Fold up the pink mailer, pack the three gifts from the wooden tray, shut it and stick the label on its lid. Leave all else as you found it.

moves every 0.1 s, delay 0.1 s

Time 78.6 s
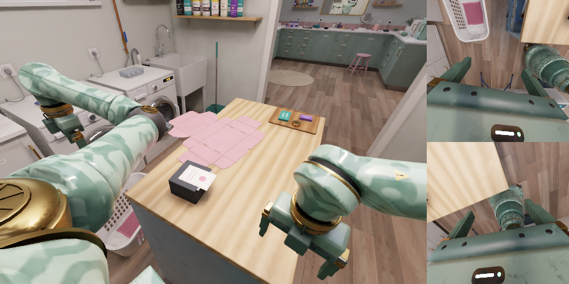C538 R541604285500600499577500436110e597527243 L397597359500600500576500435110e463561337 E540537

hold
R500500499
R498500499500501501500
R496499498499503503500e502501499 L500499499
R494499497498505505500e501498499
R491498496498507507500e502498498
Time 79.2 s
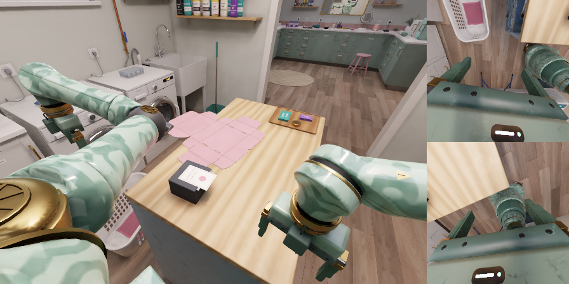C538 R540604284497600498575501434110e597527243 L397596359500600500576500435110e463561337 E540537

R488497495497509509500e503499498
R485496494496512511500e504500498
R483495495495514513500e505500497
R481492496494516515500e506499496
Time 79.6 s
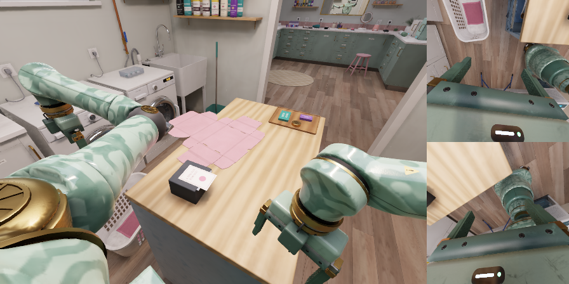C538 R535603282482598495563507423110e598526242 L398597359500600500576500435110e463561337 E540537

R479489498493519516500e506498494 Le500500500
R477486500492522518500e506498494 Le501500500
R477483503491525519500e507498492
R478478507490528521500e508498492 Le501499500
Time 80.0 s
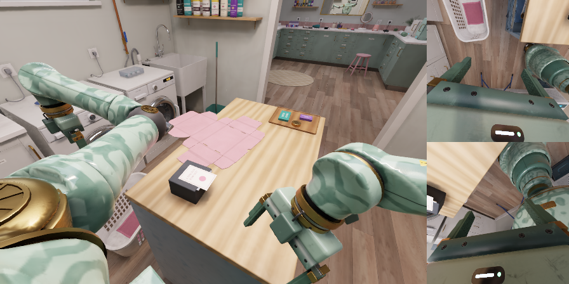C538 R525598282457590493535510407110e600526240 L397597359500600500576501435110e463561337 E540537

R479475511488530522500e508498491
R481471516486532523500e509500491
R485468523485535524500e509500490
R492466529483538525500e509499490 Le501500500
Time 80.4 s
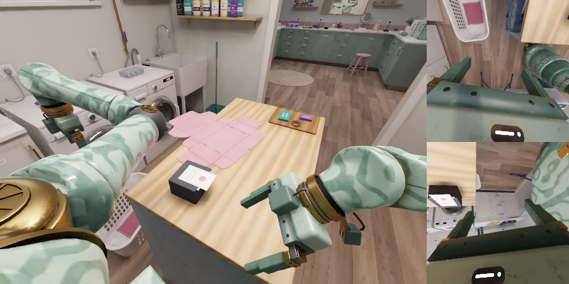C538 R517589287433574502495498400110e603525237 L397597359500600500576500435110e463561337 E540537

R500466534482539527500e509499489
R510466539480541527500e509498489
R520469542478543528500e510500488
R530473544478544529500e510499487
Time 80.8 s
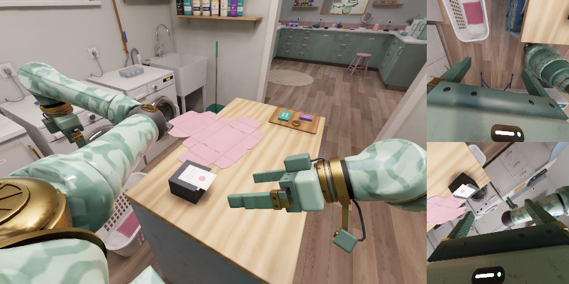C538 R518573303418547534445454430110e607524232 L397597359500600500576501435110e463561337 E540537

R540480543477545529500
R551486540475545529500
R559494534475546530500
R564502526475546529500
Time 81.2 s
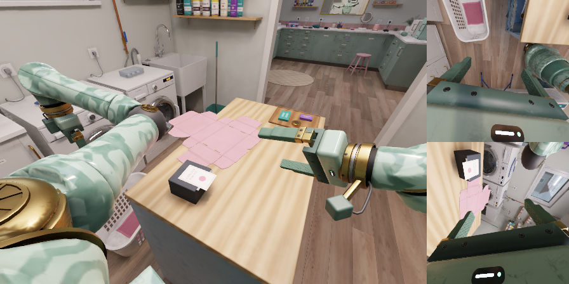C538 R536565321437535569448415495110e611522227 L397596359500600500576500435110e463560337 E540537

R568510517475546529500e509499486
R570517508475546529500e509500486
R570520498476546528500e508501487
R570517489477548528500e507498486
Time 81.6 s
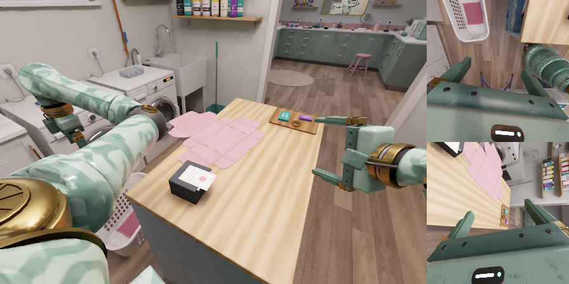C538 R562569328469543585495410544110e614522222 L398597359500600500576501435110e463561337 E540537

R567514480479548528500e506496486
R560513472480547527500e506494484
R551514464481545525500e505494485
R541514459481543523500e504495487
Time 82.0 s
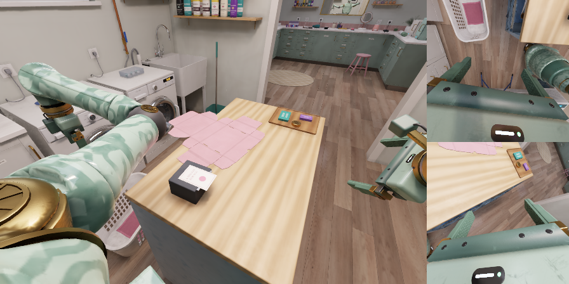C538 R593577319508568572569444545110e617521216 L397597359500600500576500435110e463560337 E540537

R532510456482540522500e504496487
R525504455483538520500e504496486
R521497456485537518500e504497486
R516493458486534516500e503496487
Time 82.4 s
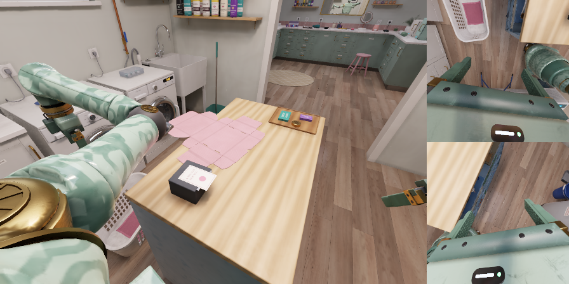C538 R606580300518588544598478504110e620519209 L397597359500600500576500435110e463560337 E540537

R510491461487531515500e502495488
R506489463488527513500e502496488
R503488466489523511500e502497488
R501488470490520509500e501496490
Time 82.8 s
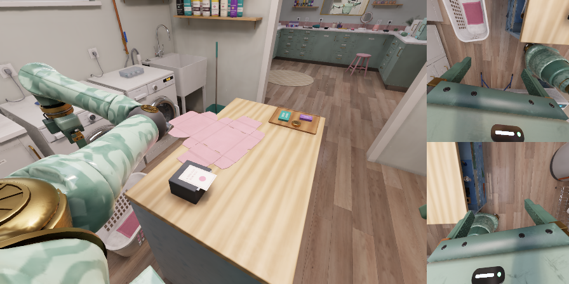C538 R610576284512597520593496464110e621518203 L398597359500600500576500435110e463561337 E540537

R500489474491517508500e501498492
R499489478492514507500e501499493
R499490482494511506500e501499494
R499492486495508504500e501500496
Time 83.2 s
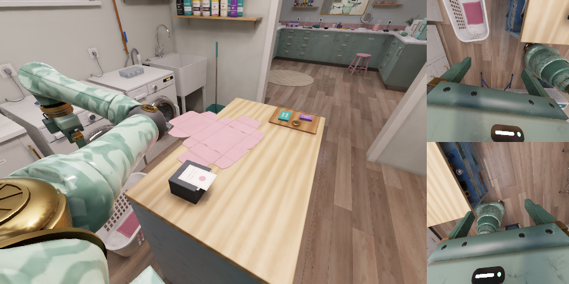C538 R610572274505600506583500444110e622517199 L397596359500600500576500435110e463560337 E540537

R499494489496506503500
R499496492497504502500
R499497496
hold
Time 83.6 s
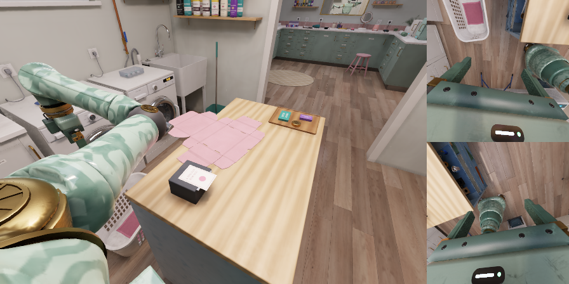C538 R610569269500600500577500436110e622517197 L397597359500600500576500435110e463560337 E540537

hold
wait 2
L499498500500501501500
L499496500499502503500
L499494501499503505500
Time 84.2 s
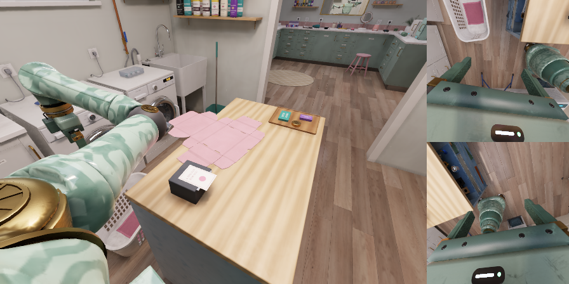C538 R610569269500600500577500436110e622516197 L397596359498600500576501435110e463560337 E540537

L499492502498503506500
L499489502498504508500
L499486503498506509500
L501484504497507511500
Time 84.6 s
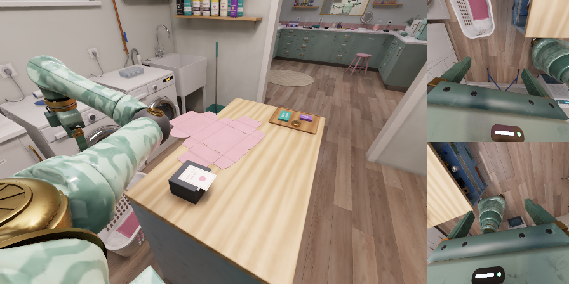C538 R610569269500600500577500436110e622516197 L397592360488599498571507430110e466562337 E540537

L502481505496508513500e510510496
L504479506496509514500e511512495
L506476508496510515500
L509473510496512517500
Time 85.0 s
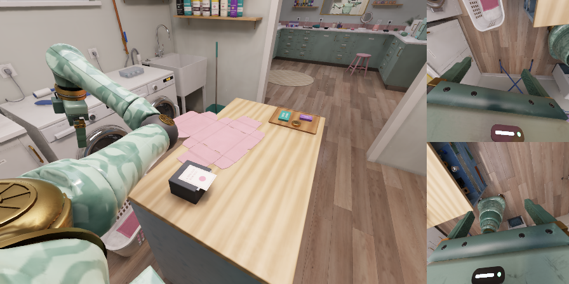C538 R610569269500600500577500436110e622516197 L398585362471596495562515423110e470565335 E540537

L513470511496513519500
L518469512496513520500
L523467514496514521500
L530465515496515522500e518517488
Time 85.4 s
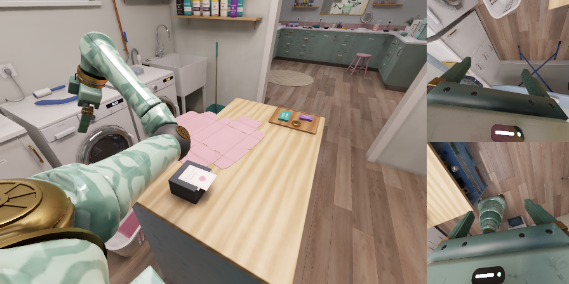C538 R610569269500600500577500436110e622516197 L405571368442582499537525411110e478570332 E540537

L537464515496516523500e518518486
L544464515497517524500e520518483
L552464514497519524500e521518481
R500500499 L560465511498519524500e521519479
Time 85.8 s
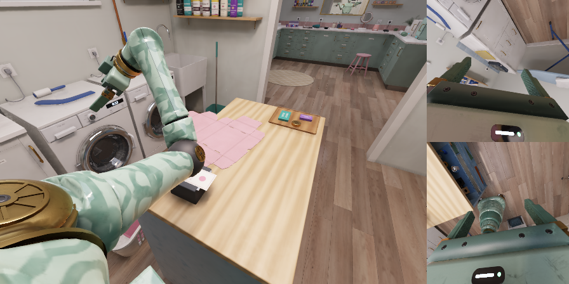C538 R610569269500600500577500436110e622516197 L423555375419557513505528404110e486577326 E540537

L567466507499519525500e520519477
L572466502502518525500
L572465495508516524500
L568464487517513522500
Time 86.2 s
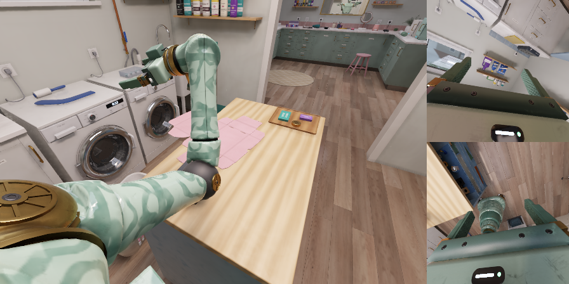C538 R610569269500600500577500436110e622516197 L452540377411525537469524408110e495585316 E540537

L561462479528510519500
L551462473539509515500
L541466471545510511500e473518501
L533471472546512509500e468515506
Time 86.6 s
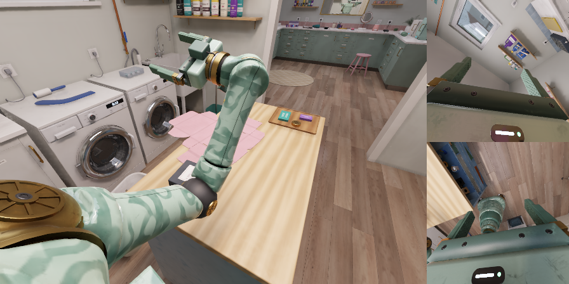C538 R610569269500600500577500436110e621516197 L477525367416481551447551432110e494593310 E540537

L531475475545516510500e462512510
L534479477543520515500e455510512
L542483481538524524500e448507513
L555490488530526535500e443503513
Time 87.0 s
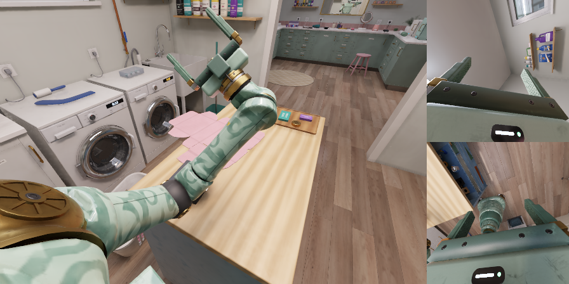C538 R610569269500600500577500436110e622516197 L493515356437436544425565489110e479598313 E540537

L565500498517521544500e446497511
L567510509506511547500e455494509
L563517517501501547500e466492508
L558522522500494546500e476493507
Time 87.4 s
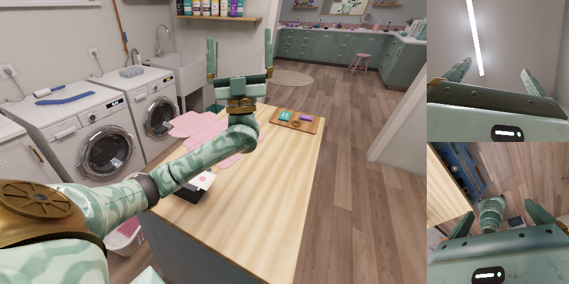C538 R610569269500600500577500436110e622516197 L517516356492408538404517520110e458598318 E540537

L553525524501489545500e484493506
L548527525503485544500e491493505
L543527525507484543500e496493505
L538527523510485542500
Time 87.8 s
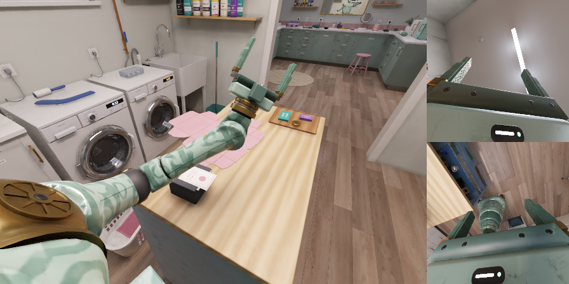C538 R610569269500600500577500436110e622516197 L543528366550423540415447503110e452596320 E540537

L534529521513487540500
L529531517516491539500
L524532513518494538500e503494505
L519533508519498536500e505496503
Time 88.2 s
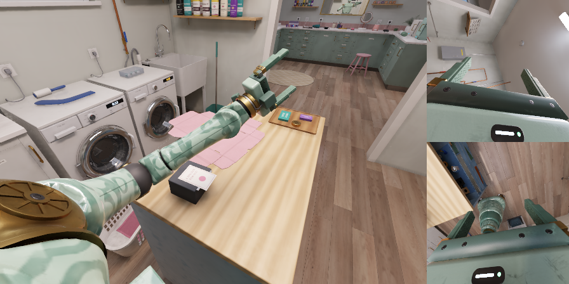C538 R610569269500600500577500436110e622516197 L557541374580453537460412476110e452593322 E540537

L515533502520503534500e506496503
L512530495521507532500e506493506
L512527486521512529500e506490508
L513521475520517526500e508485510
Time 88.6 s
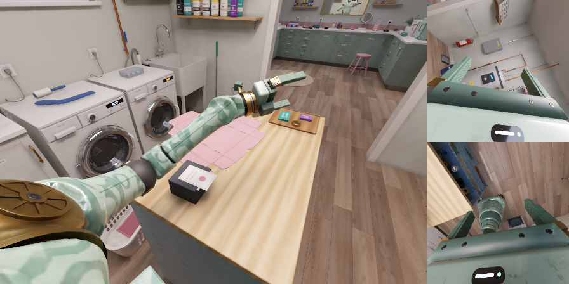C538 R610569269500600500577500436110e622516197 L564554373596483525497412452110e455591324 E540537

L517513461518523524500e512479513
L520505444514527523500e515470518
L520499434509527523500e516462520
L514498435504523524500e515457519
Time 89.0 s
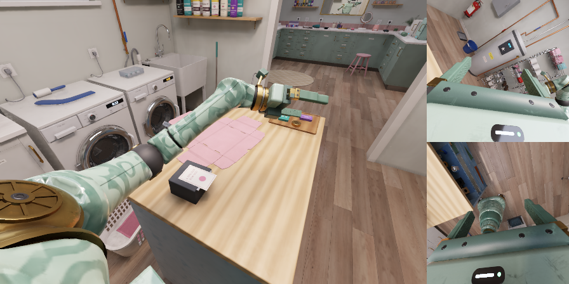C538 R610569269500600500577500436110e622516197 L571560357598516492506429429110e460583329 E540537

L506500443501518524500e513456516
L498505452500513524500e510457513
L492509462501508525500e507458510
L486511471502504525500e505458508
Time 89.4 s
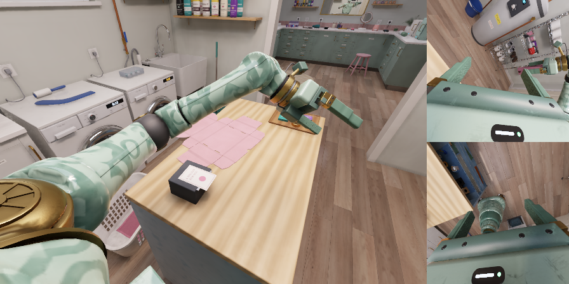C538 R610569269500600500577500436110e622516197 L574561331579552467511436424110e465565336 E540537

L481512479503502525500e503459506
L477512487504499524500e501463503
L475511494505497522500e499465501
L473509499505496521500e499465500
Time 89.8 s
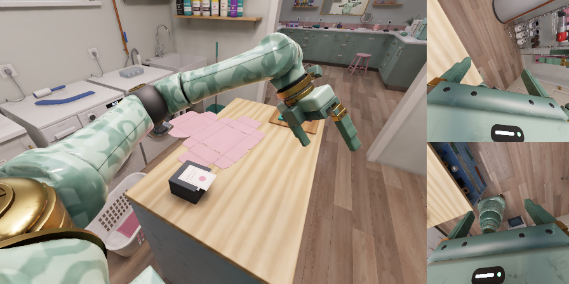C538 R610570269500600500577500436110e622517197 L566567323555578470532448421110e466549339 E540537

L472508503505494520500e498467499
L472506506505493519500e497472498
L472504508505492517500e496473497
Re500500500 L472503509505492515500e495475496
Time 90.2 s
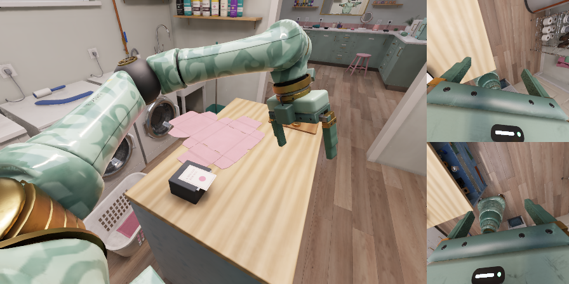C538 R610570269500600500577500436110e622516197 L555570324535591480550464421110e464535338 E540537

L473501510505492514500e494478496
L475500510505492513500e494481496
L477499510505493511500e494483496
L479499509504493509500e495485496
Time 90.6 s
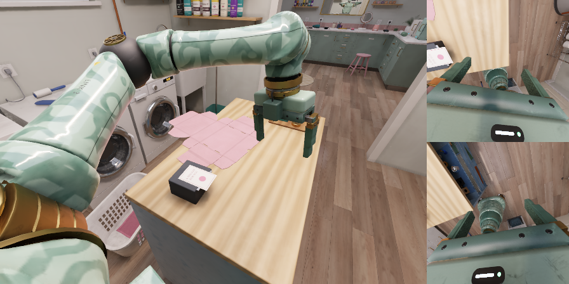C538 R610570269500600500577500436110e622516197 L542571330515598492566484427110e462525337 E540537

L481498508504493508500e495486496
L483497507503494507500e496487496
L486497506503496506500
L489498504502496505500
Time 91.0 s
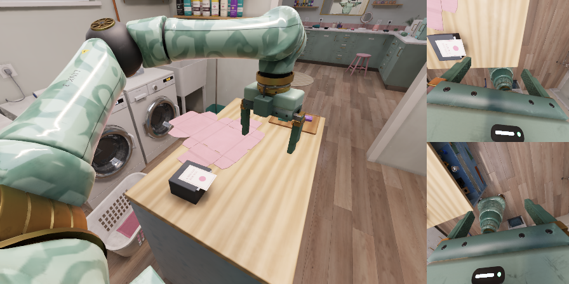C538 R610569269500600500577500436110e622516197 L535570333506600497574494433110e459519335 E540537

L491498503501497504500
L494499502501498502500
hold
hold
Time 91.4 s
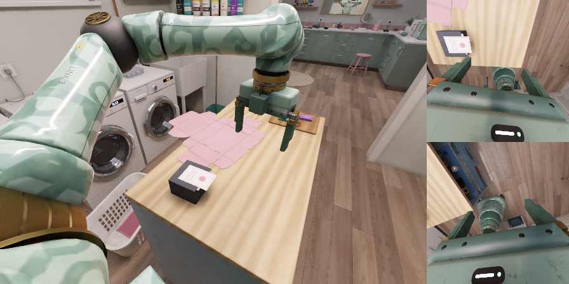C538 R610569269500600500577500436110e622516197 L531569335500600500577500436110e458517334 E540537

hold
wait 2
B500498503
B500493509
L500499499 B501488517
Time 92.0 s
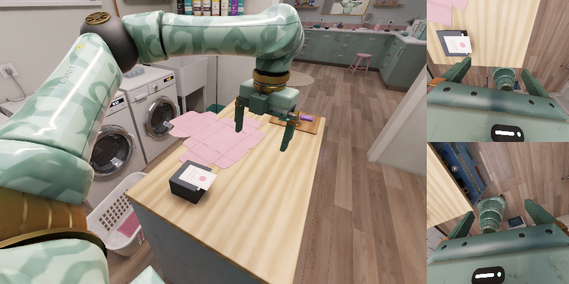C538 R610569269500600500577500436110e622516196 L531569334500600500577500436110e459517334 E540537

B502482524
B502477531
B503473537
B504468544
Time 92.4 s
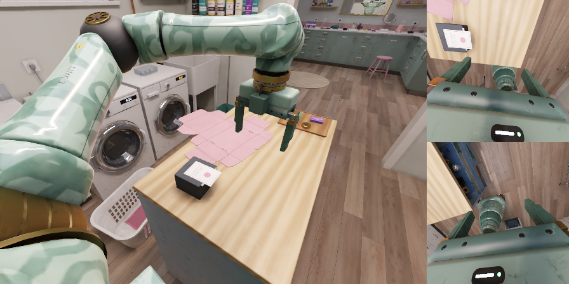C538 R610569269500600500577500436110e620516196 L531569334500600500577500436110e459517335 E540537

B504463550
B504459556
B505456561
B506452566
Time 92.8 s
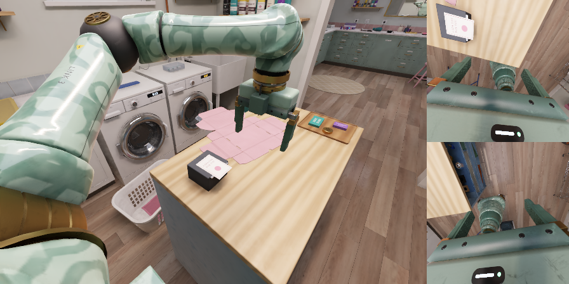C538 R610569269500600500577500436110e619516196 L531569334500600500577500436110e459517337 E540537

B507449570
B507446574
B508443577
B508441580
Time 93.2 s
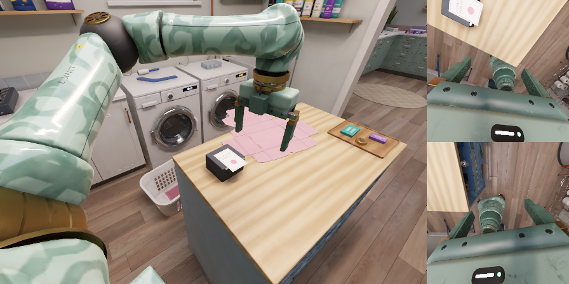C538 R610569269500600500577500436110e619516195 L531569334500600500577500436110e459517337 E540537

B508440582
B509439583
B509439584
B509439585
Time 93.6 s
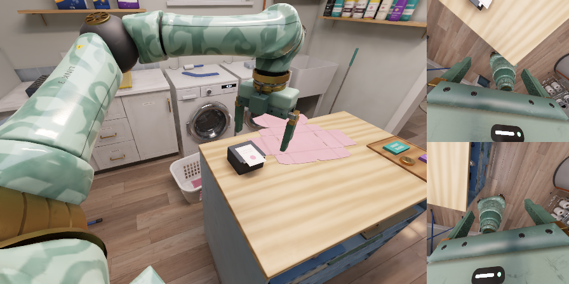C538 R610569269500600500577500436110e622516197 L531569335500600500577500436110e458517334 E540537

B509439585
B509439583
B508440581
B508442579
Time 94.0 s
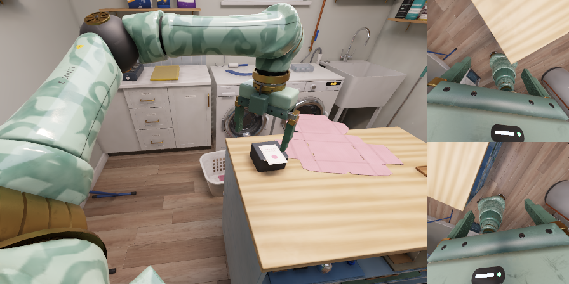C538 R610569269500600500577500436110e619516195 L531569334500600500577500436110e459517337 E540537

B507444577
B507447573
B507450569
B506453565
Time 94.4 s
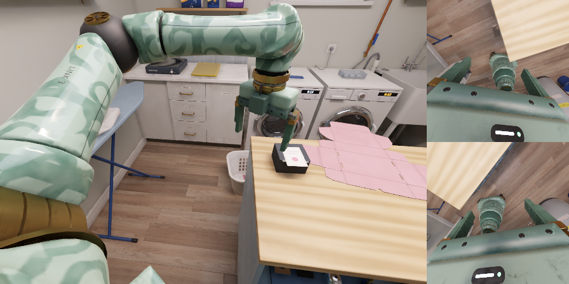C538 R610569269500600500577500436110e619516196 L531569335500600500577500436110e459517337 E540537

B505456560
B504460554
B504465548
B503469542
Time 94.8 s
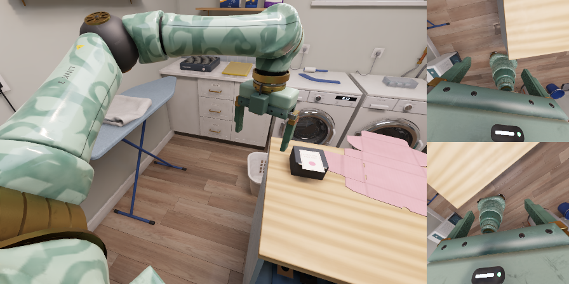C538 R610569269500600500577500436110e622516197 L531569335500600500577500436110e458517334 E540537

L499500501 B503474536
B502479529
B501484522
R499499500 B501489514
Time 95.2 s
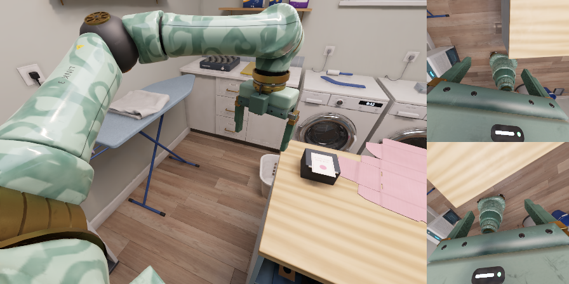C538 R610569269500600500577500436110e621516197 L531569335500600500577500436110e458517335 E540537

B501494507
B501497503
B502494502
B505488504
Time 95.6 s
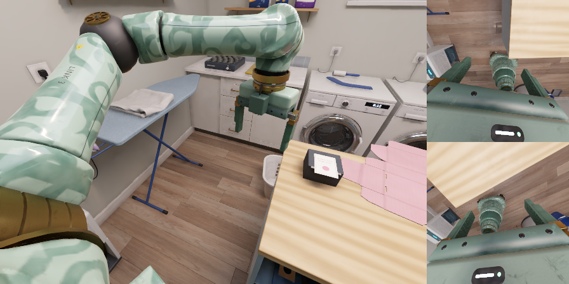C538 R610569269500600500577500436110e622516197 L531569335500600500577500436110e458517334 E540537

B509481507
B512475509
B515469511
B517464513
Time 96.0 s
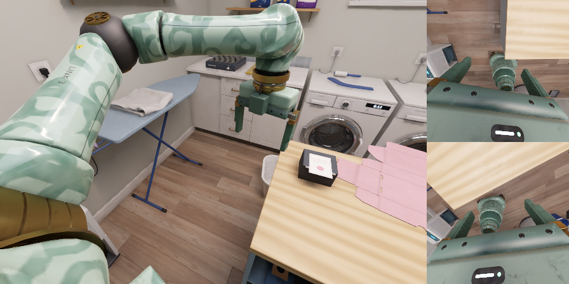C538 R610569269500600500577500436110e622516197 L531569335500600500577500436110e458517334 E540537

B519460515
B521456516
B523452517
B524449518
